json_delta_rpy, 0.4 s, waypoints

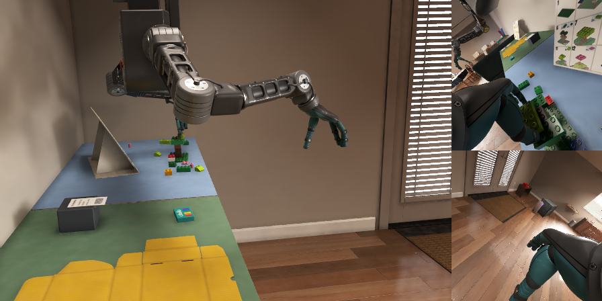R 506 -406 1020, 0 0 -100, 100 0 0, 96, tips 15 -12 123, 21 106 124, 4 106 125, -13 107 122. L 179 499 908, -1 -1 -100, 19 98 -2, 40, tips 15 -8 124, 15 -81 125, 6 -45 63, -10 -43 56. Base. Camera -127 -1647 1334, 24 94 -23, 97 -25 -3

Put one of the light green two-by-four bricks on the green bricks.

{"right": {"position": {"x": -0.1, "y": -0.3, "z": 0.2}}, "left": {"position": {"x": -3.5, "y": -1.7, "z": -10.1}, "rotation": {"roll": -0.3, "pitch": 0.4, "yaw": -0.5}, "grip": 0.25, "thumb": {"thumb_x": 2.9, "thumb_y": -42.9, "thumb_z": -10.5}, "index": {"index_x": 4.3, "index_y": 39.8, "index_z": -11.5}, "middle": {"middle_x": 0.0, "middle_y": 0.0, "middle_z": 1.0}, "ring": {"ring_x": 0.0, "ring_y": 0.0, "ring_z": 1.0}}, "base": {"forward": 0.0, "left": -0.3, "turn_left": 0.0}}
